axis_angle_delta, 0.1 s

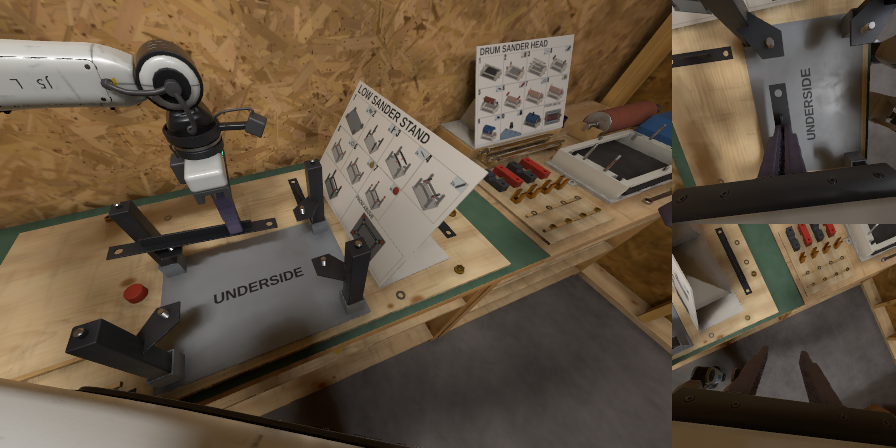R 377 -349 323, 23 -8 -97, -6 -100 7, 54. L 424 255 147, -1 2 -100, -86 -51 0, 3. Base. Head 9 49. Camera 147 12 506, 65 10 -75, 15 -99 0

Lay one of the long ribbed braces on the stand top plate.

right position: 0.0 0.0 0.0
left gripper: 2.2
base: 0.0 0.0 0.0
